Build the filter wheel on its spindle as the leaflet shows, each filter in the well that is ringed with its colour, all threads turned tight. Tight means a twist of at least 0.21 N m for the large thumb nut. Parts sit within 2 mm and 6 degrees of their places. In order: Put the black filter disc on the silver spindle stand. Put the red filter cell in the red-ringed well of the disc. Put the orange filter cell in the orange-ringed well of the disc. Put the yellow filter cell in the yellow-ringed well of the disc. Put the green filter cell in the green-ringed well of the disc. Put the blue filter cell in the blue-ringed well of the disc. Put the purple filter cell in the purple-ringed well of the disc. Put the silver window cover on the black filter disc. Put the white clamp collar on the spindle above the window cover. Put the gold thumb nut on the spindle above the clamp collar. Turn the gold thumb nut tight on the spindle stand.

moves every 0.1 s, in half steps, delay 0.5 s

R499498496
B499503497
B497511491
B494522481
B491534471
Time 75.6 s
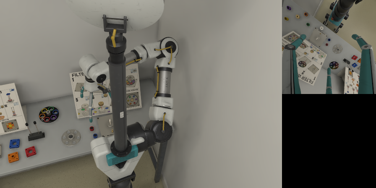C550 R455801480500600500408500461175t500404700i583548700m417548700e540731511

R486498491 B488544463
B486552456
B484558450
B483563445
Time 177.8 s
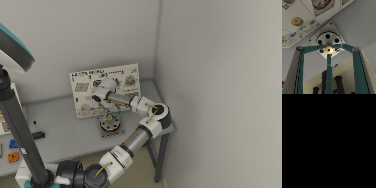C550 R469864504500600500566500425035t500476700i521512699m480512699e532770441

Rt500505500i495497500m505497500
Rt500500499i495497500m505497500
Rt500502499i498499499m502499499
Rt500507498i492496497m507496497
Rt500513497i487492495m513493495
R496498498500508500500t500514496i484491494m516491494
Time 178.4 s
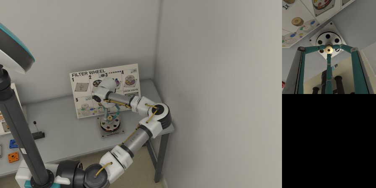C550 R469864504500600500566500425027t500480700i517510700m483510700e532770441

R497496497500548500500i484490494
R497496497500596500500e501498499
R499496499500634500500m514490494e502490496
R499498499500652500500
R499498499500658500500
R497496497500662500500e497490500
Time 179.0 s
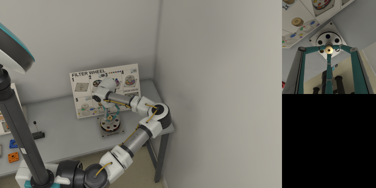C550 R469864504500600500562500421024t500482699i516509700m485510699e532770442

R497496497500662500500
R497496497499662499500i483492493m514489494e496488501
R497498497499662499500
R499498499500662500500e496490501
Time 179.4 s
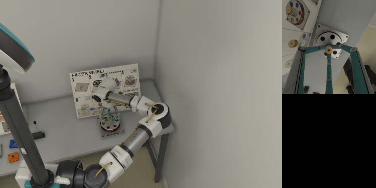C550 R469864505500600500491500400024t500482699i516509700m485510699e532769441

R497496497500662500500
R497496497500662500500e496484498
R497496497500662500500
R499496499500662500500
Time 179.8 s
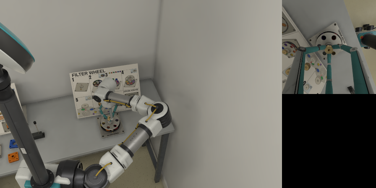C550 R469864504500600500417500444024t500482699i516509699m484509699e532767442

R497496497500660500500e496490501
R499496499500660500500
R497496497500662500500e493484501
R497498497500662500500
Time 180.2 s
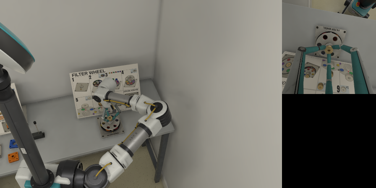C550 R469864504500600500404500528024t500482699i516509699m484509699e531765442

R499496499500662500500e494486500
R499496499500662500500e494486500
R499496499500662500500
R497496497500662500500e492480500
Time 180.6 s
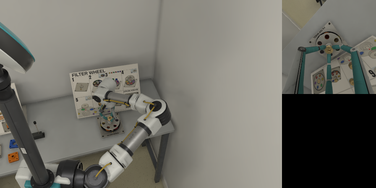C550 R469864505500600500460500592024t500482699i516509699m484509699e530763442

R497498497500662500500
R497496497500662500500
R497496497500662500500e492482500
R497496497500654500500
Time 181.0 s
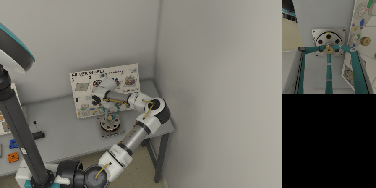C550 R469864505500600500545500589024t500482699i516509699m484509699e529760442

R497496497500612500500
R497496497500564500500
hold
hold
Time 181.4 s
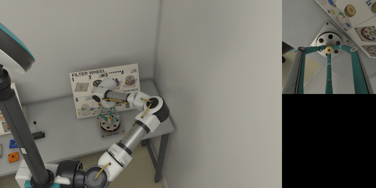C550 R469864504500600500597500522024t500482699i516509699m484509699e527757442

hold
hold
Rt500506498i492495497m507494497
Rt500499500i500500501m500500501
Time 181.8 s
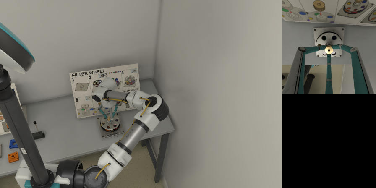C550 R469864504500600500597500474024t500482699i516509699m484509699e526756442

Ri501501500m499500500
Rt500499500i501501500m499501500
Rt500498500i501501499m498501499
Rt500497500i502501500m498501500
R499498499t500497500i502501500m497501500
hold
Rt500499500
hold
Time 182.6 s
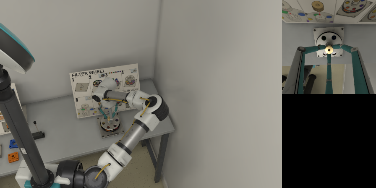C550 R469864504500600500596500474032t500478699i519511699m482511699e526756442

R499498499501476499500t500499500m499500500
R499498499501430499500i501500500e504510502
R497498497500384500500
R497496497500356500500e508518500
R497498497500346500500
R499498499500342500500e510520499
R497498500500340500500
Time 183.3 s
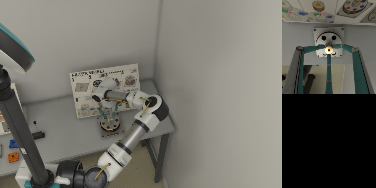C550 R469864505500600500599500485035t500476699i520512700m479512699e527756442

R499496499500340500500e510520499
R497498497500340500500
R497498497500340500500e507516499
R499498499500340500500
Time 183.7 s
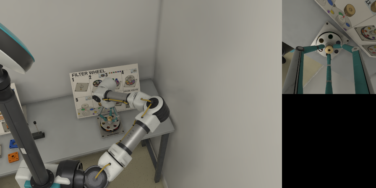C550 R469864504500600500580500560036t500476699i521512700m479512699e528759442

R497498500500340500500e507516499
R499498499500340500500
R499498499500340500500e509516498
R497496497500340500500
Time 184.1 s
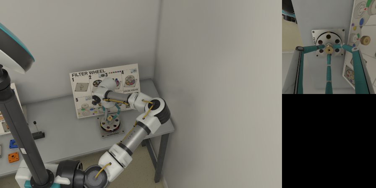C550 R469864504500600500505500600036t500476699i521512700m479512699e529762442

R497498497500340500500e506510497
R497498497500342500500
R497498500501342501500
R497496500501340501500e506516500
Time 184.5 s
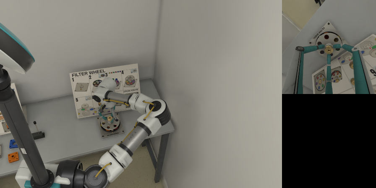C550 R469864505500600500427500568036t500476699i521512700m479512699e530764442

R499498499500340500500
R499496499501340499500e504508499
R497498497501340499500
R497498497500340500500e507512496
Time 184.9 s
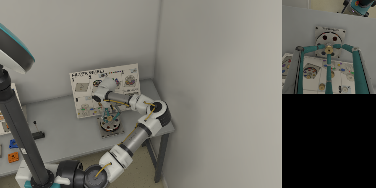C550 R469864504500600500401500489036t500476699i521512700m479512699e531766442

R497498497500340500500
R499498499500340500500e506512497
R499498499500340500500
R499496499500366500500e504504496
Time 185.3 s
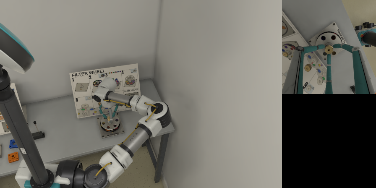C550 R469864505500600500444500417036t500475699i521512700m479512699e532768442

R497496497501412501500
hold
hold
hold
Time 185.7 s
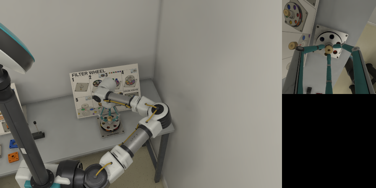C550 R469864504500600500528499404036t500475699i521512700m479512699e532770442

hold
Rt500502500i497499500m502499500
Rt500505500i495498500m504498500
Rm504498500
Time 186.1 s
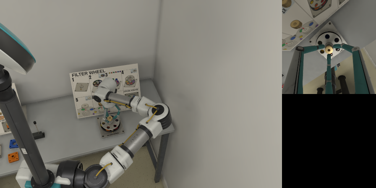C550 R469864504500600500562500421036t500476699i521512700m479512699e533770441

Rt500505500i496497500m504498500
Rt500499500i500499500m504498500
Rt500499500m501500500
Rt500505498i493496497m505497498
Rt500510497i487493496m511494496
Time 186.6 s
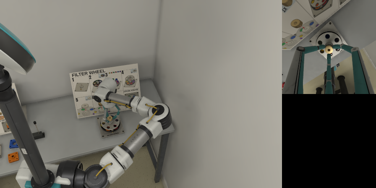C550 R469864504499600500562500421028t500479699i518510700m482510699e533770441

R497498500500508500500t500509498i489494497m509495497
R497498500499548499500i488493496m511494496
R499498499499596499500t500508498e497498503
R499498499499634499500m510493496
R499498499501650499500e497490500
R499498499501656499500
R499498499500660500500e497490500
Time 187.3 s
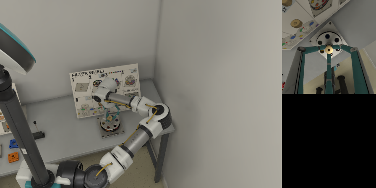C550 R469864504499600500560500420025t500481699i517509700m484510699e533770441

R499498499500660500500
R499498499500662500500e496484498
R497498497500660500500
R497498497500660500500
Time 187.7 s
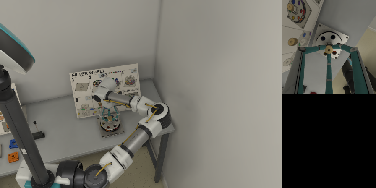C550 R469864504500600500496500400025t500481699i517509699m485509699e532769442

R497498497500660500500e497490500
R497498497500660500500
R497498497500660500500i488495496e493482501
R497498497500660500500
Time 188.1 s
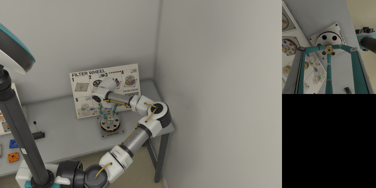C550 R469864505500600500421500438025t500481699i517509699m484509699e531767441

R497498497500660500500e493486501
R497498497499662501500
R499498499500662500500e494486500
R499498499500662500500t500508498i488493496m513493496
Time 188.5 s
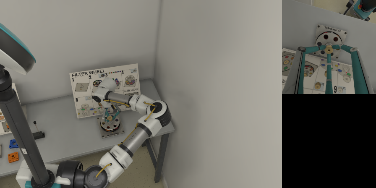C550 R469864505500600500402500520025t500481699i516509699m484509699e531765441

R497498497500660500500i489493496m512494496e492480500
R497498497500660500500
R497498497500660500500e492482500
R499498499500660500500
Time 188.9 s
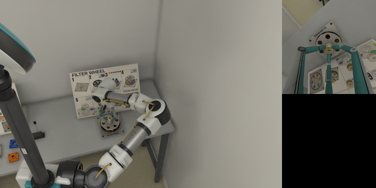C550 R469865504500600500453500588025t500481699i516510699m484509699e529762442

R499498499500660500500e489476499
R497498500500660500500
R497498500500660500500
R496498498500652500500e487480501
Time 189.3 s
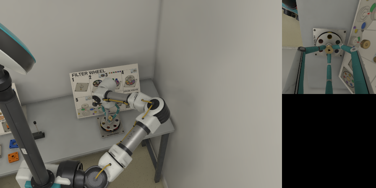C550 R469865504500600500537500593025t500482699i516510699m484510699e528759442

R499498499500612500500
R499498499500566500500
Rm510492497
hold
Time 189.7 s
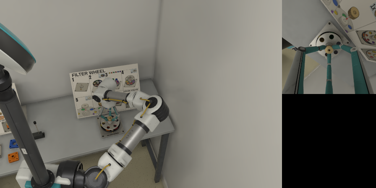C550 R469865504500600500595500532025t500482699i517510699m485510699e526755442

Ri487495497
hold
hold
Rt500504499i494497498m506497498
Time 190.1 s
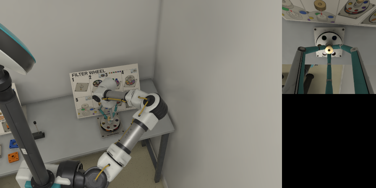C550 R469865504499600500596500474025t500482699i516510699m485510699e525753442

Rt500499500i501500500m501500500
Rm500501500
Rt500498500i502500500m499501500
Rt500498500i502501500m498501500
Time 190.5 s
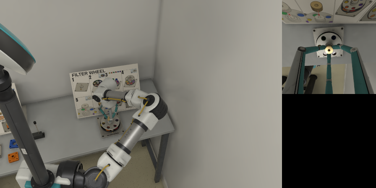C550 R469865505499600500596500472025t500481699i516510700m484509699e525753442

Rt500497500i502501500m498501500
Ri502501500m497502500
Ri502501500
Rt500499500
hold
R497496497501474499500
R497496497501430499500
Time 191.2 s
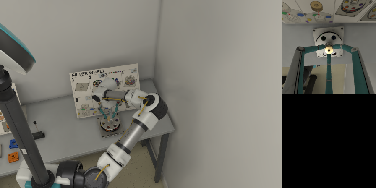C550 R469865505499600500596500472033t500477699i519512700m481511700e525753442

R497498497501386499500e511520501
R499498499500360500500
R499500499500348500500
R497498500500346500500e514528501
R499498499500344500500
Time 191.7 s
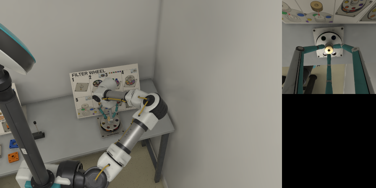C550 R469865504500600500597500478036t500476699i521512700m479512700e525754442

R497498497500344500500e510518499
R497498497500344500500
R497498497500344500500
R499498499500344500500e510520499
